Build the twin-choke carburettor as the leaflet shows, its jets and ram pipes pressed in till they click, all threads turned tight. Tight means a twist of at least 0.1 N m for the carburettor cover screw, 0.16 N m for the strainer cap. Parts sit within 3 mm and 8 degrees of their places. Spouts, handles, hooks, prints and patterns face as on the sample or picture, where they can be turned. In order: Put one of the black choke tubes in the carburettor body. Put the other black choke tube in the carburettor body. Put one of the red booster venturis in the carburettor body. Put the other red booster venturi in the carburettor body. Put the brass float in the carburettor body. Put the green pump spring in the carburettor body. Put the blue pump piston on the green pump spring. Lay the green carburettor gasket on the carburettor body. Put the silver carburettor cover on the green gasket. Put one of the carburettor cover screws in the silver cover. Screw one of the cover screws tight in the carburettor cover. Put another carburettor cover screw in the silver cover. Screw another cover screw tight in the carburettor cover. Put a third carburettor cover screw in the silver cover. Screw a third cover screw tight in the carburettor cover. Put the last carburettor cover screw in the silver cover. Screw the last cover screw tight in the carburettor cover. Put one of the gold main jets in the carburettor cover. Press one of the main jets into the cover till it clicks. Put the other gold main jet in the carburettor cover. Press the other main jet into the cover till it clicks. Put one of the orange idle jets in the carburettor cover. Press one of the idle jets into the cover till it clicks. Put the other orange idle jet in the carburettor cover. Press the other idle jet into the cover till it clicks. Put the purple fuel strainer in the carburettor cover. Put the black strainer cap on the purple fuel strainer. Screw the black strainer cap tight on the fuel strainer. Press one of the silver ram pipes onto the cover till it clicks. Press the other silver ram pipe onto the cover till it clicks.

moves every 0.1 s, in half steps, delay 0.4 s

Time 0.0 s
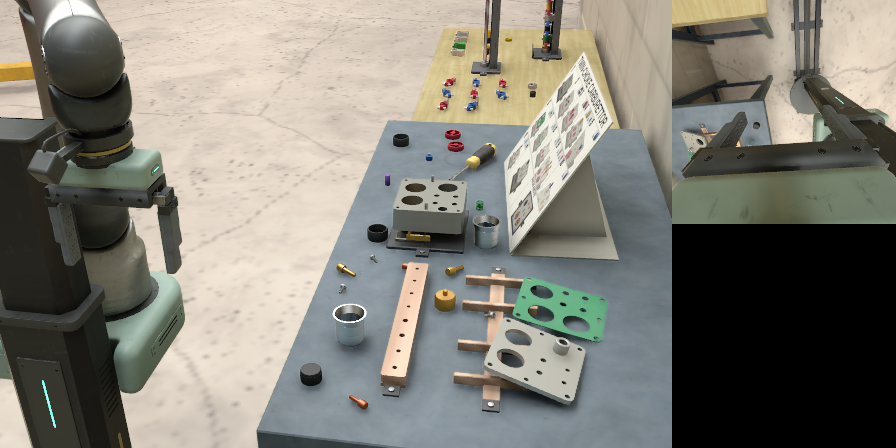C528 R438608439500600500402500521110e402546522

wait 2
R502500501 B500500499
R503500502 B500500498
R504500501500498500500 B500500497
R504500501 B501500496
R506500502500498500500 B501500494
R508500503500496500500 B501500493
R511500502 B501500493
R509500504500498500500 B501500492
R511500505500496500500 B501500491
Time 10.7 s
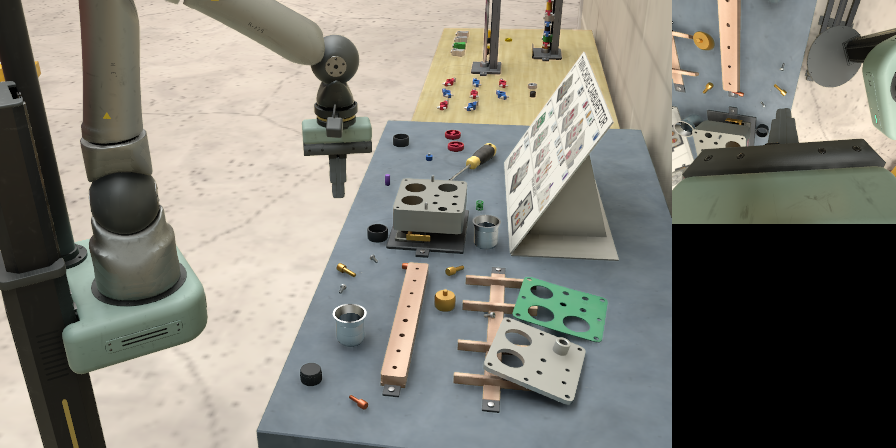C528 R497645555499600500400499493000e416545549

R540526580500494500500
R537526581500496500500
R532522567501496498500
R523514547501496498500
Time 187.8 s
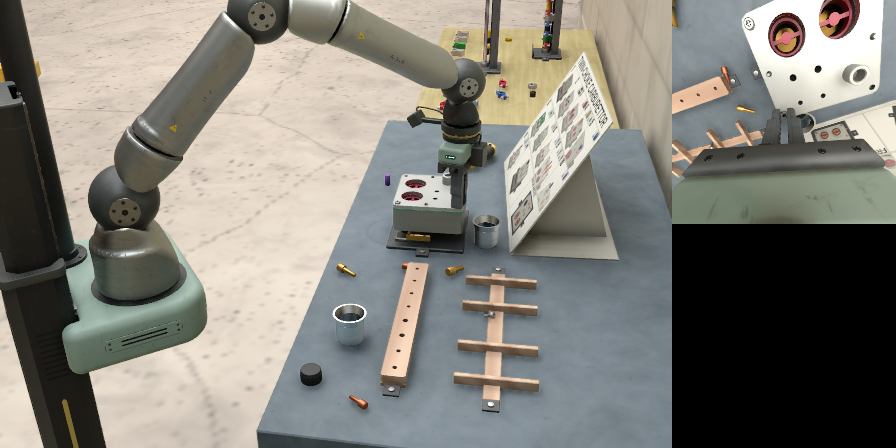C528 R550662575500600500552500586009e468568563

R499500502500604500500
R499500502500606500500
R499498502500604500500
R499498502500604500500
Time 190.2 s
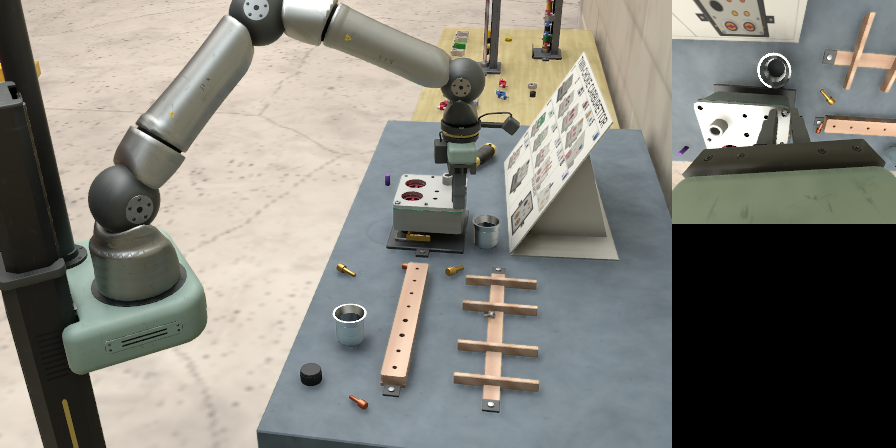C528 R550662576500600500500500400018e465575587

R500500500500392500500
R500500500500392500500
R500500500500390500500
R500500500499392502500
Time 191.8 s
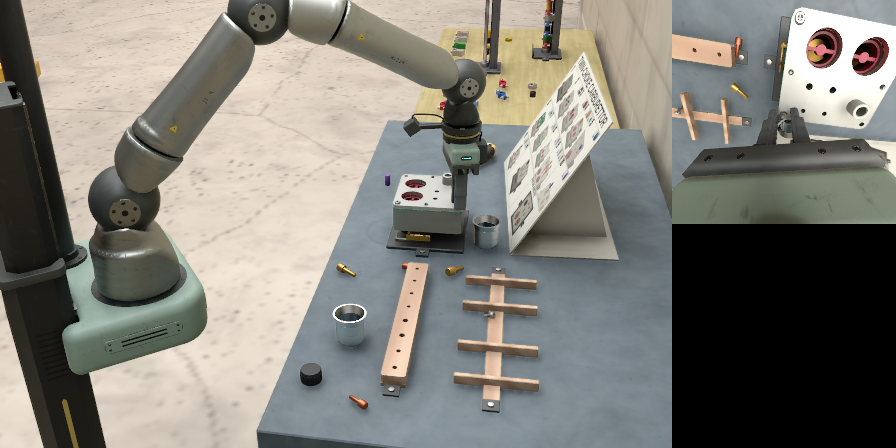C528 R550663576500600500486500599018e468568562

R500500500500392500500
R500500500500392500500
R501500498500392500500
R500500500500392500500
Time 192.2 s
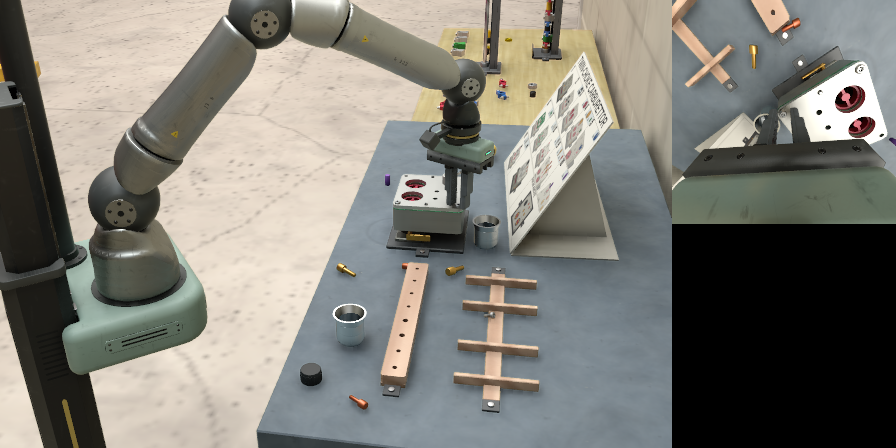C528 R550663576500600500417500556018e469569556

R500500500500392500500
R500502500500392500500
R500502500500392500500
R498500499500392500500
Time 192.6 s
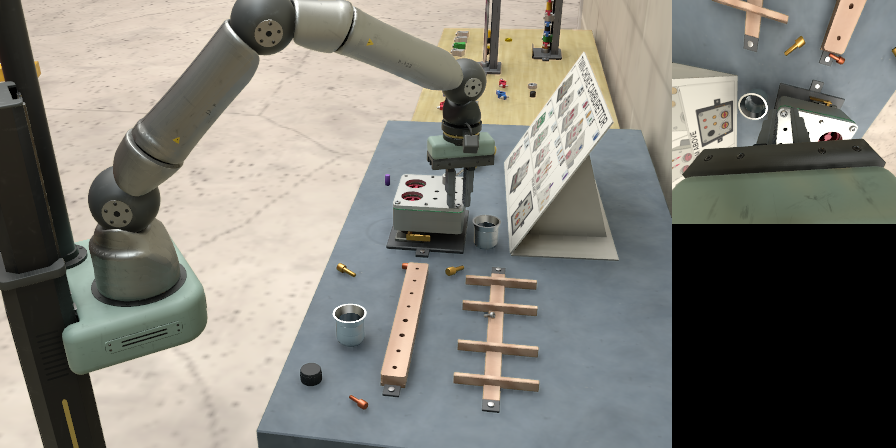C528 R550662576500600500403500477018e470570550

R498500499500392500500
R500500500502390501500
R502500501502406501500
R500500500500434500500e511516466
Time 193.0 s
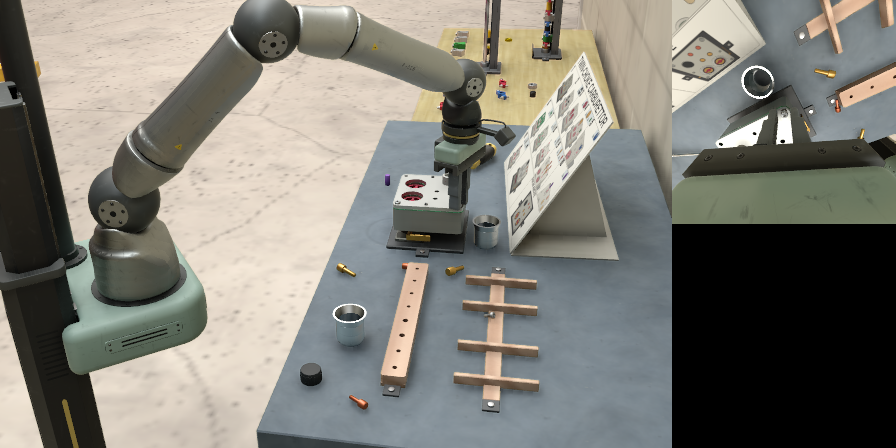C528 R550663576500600500451500413018e472571544

R500502500500462500500e514520459
R501500498500484500500
hold
hold
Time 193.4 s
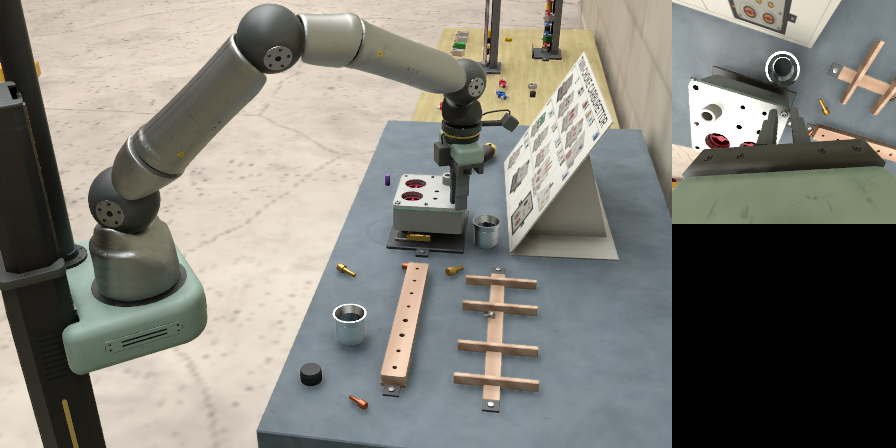C528 R550663576500600500528500404018e474573538

R500500500500502500482
hold
hold
hold
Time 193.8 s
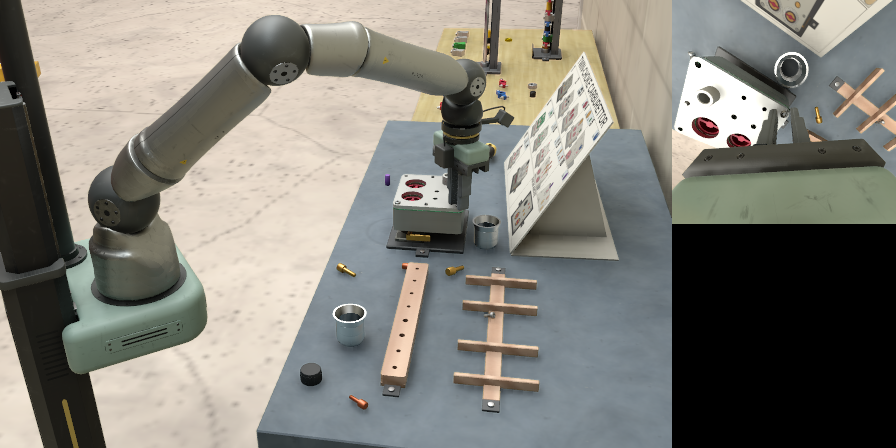C528 R550663576500600500544500410018e475576533

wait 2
R499500502500544500500
R499500502500588500500
R499500502500604500500
R499500502500606500500
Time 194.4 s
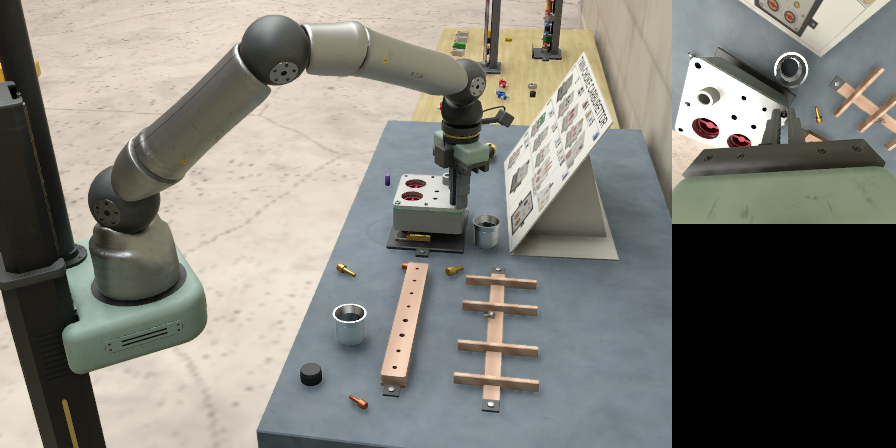C528 R550663575500600500544500410009e475576533

R500500500500604500500
R500500500500604500500
R500500500500604500500
R499500502500604500500
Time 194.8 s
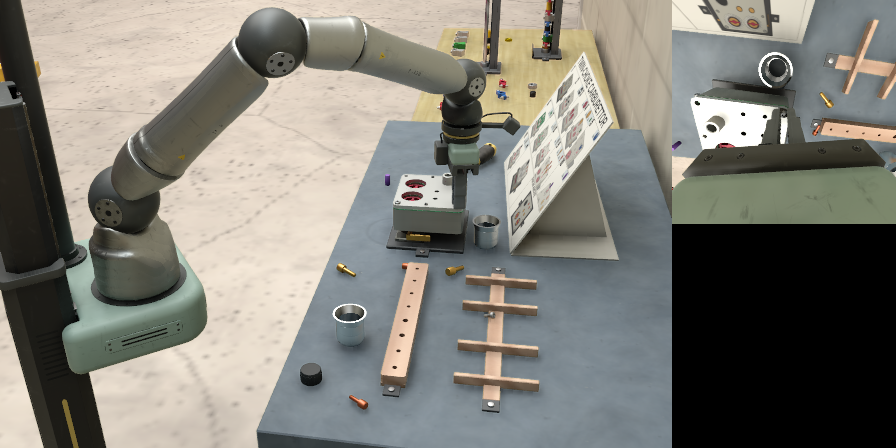C528 R550663575500600500492500400009e474574537

R499500502500604500500e493494522
R500500500500606500500
R500500500500606500500
R500500500500604500500
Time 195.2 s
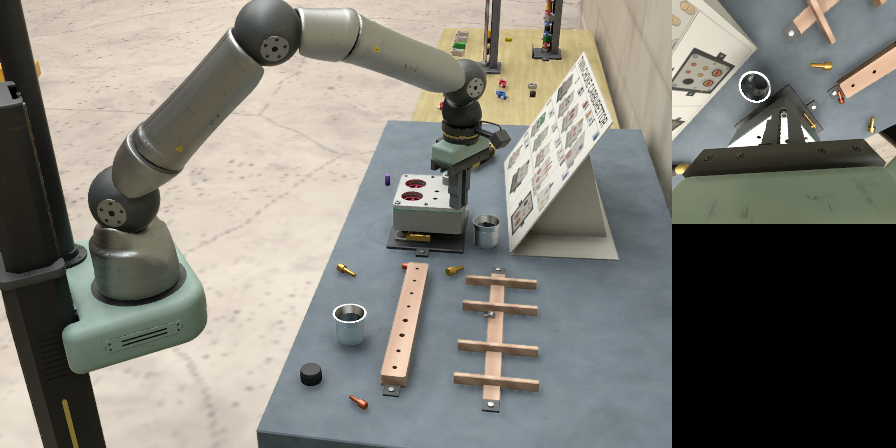C528 R550663576500600500423500436009e472571543

R499500502500604500500
R499500502499604502500
R499500502499604502500
R499500502500604500500
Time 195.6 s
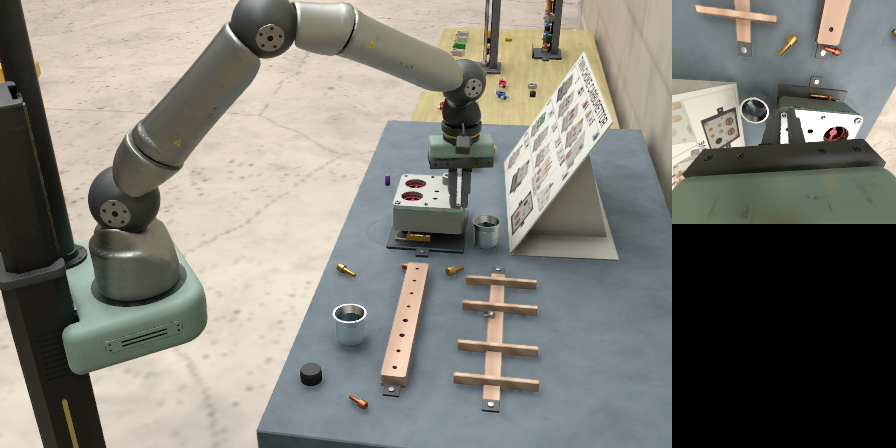C528 R550663576500600500401500511009e471570549

R499500502500604500500
R499500502500604500500
R499500502500604500500
R499500502500604500500
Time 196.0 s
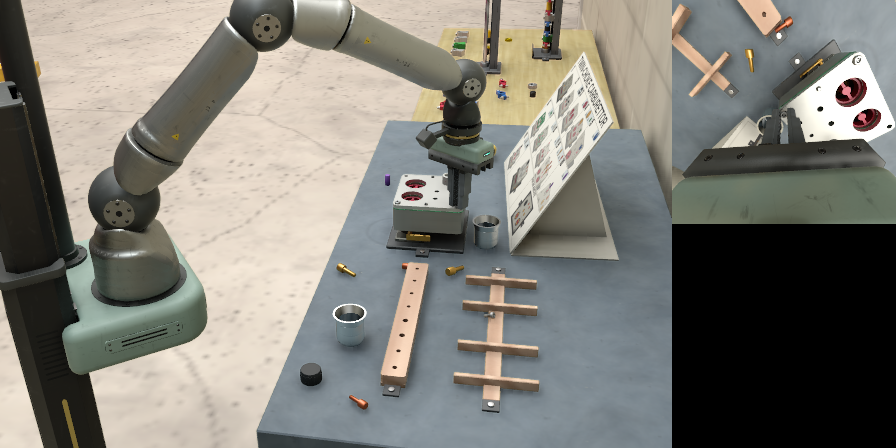C528 R550663576500600500439500579009e469569555

R499500502500604500500
R499500502500604500500
R499500502500604500500
R499500502500606500500
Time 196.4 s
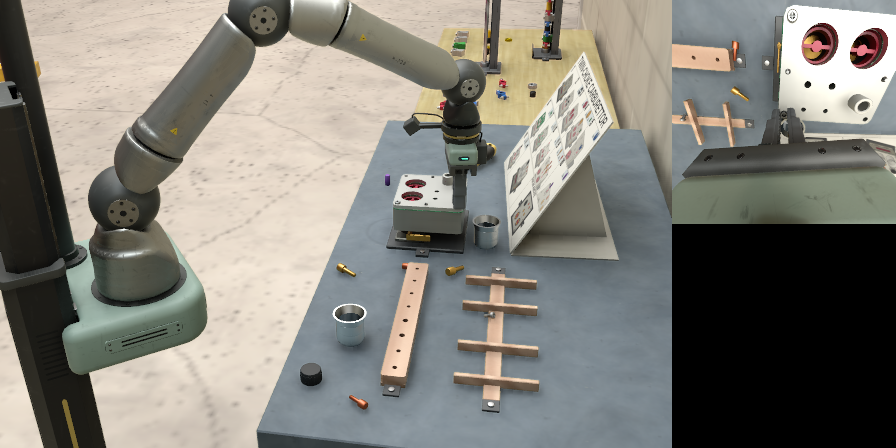C528 R550663575500600500514500599009e468569561

R499500502500606500500
R499500502500604500500
R499500502500604500500
R500500500500606500500
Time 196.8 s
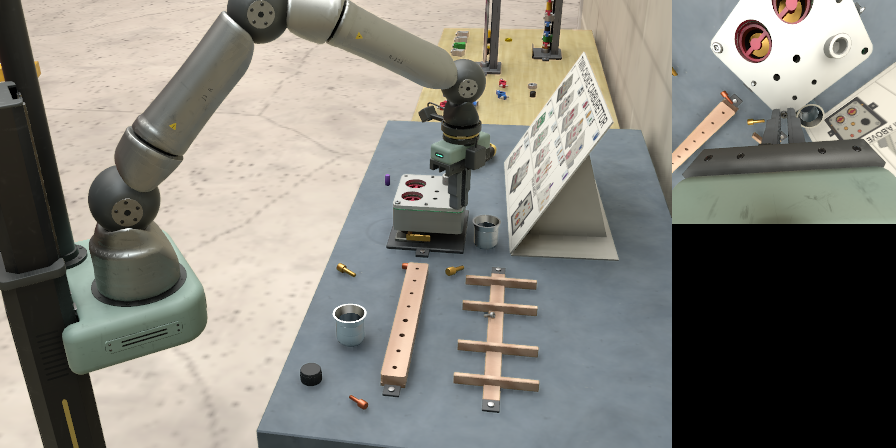C528 R550663575500600500574500567009e467569567

R498500499500606500500e497504519
R498500499500606500500
R498500499500606500500
R497500501500602500500
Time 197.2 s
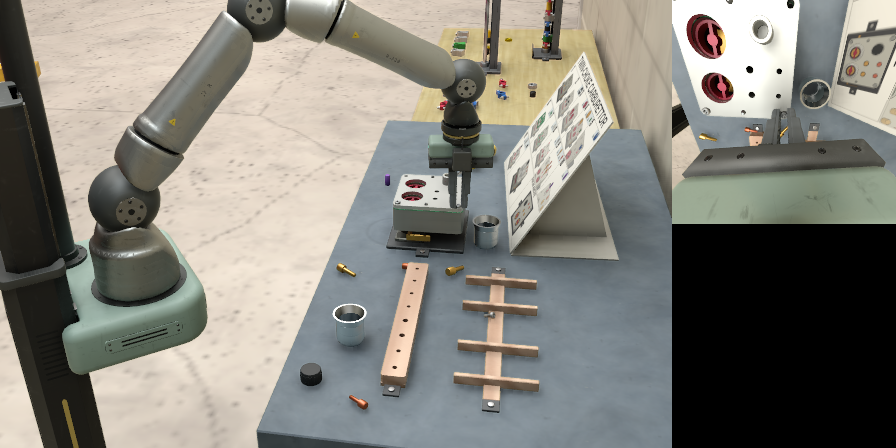C528 R550663576500600500599500484009e466570573

R499500502500582500500
R499500502500560500500
R499500502500548500500
R498500499500546500500e498514528
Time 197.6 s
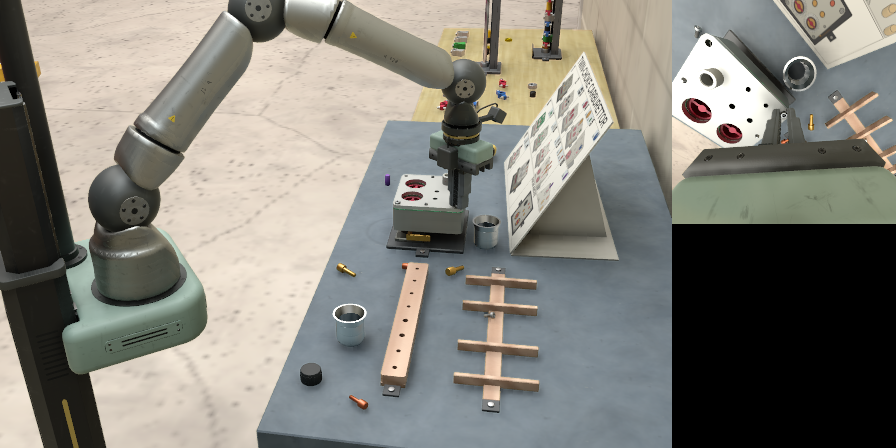C528 R550663575500600500557500418009e466572578

R499500502500536500500e497522544
R500500500500518500500
hold
hold
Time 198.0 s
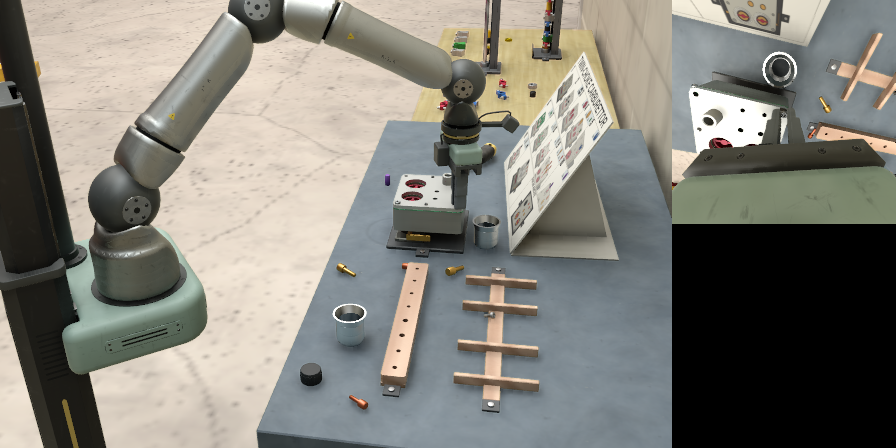C528 R550663575500600500509500400009e465573582

R500500500500500500510
R500500500500500500509
hold
hold
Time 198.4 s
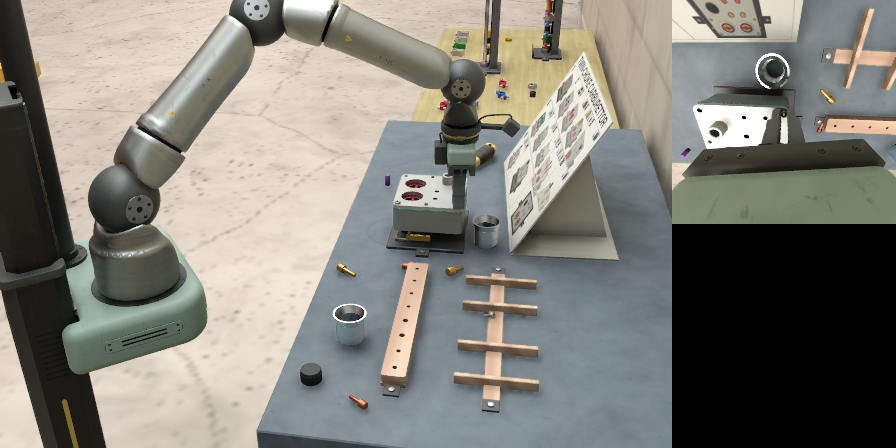C528 R550663576500600500493500400009e465576587

R500500500500476500500
R500500500500432500500
R500498500500402500500
R500500500500394500500
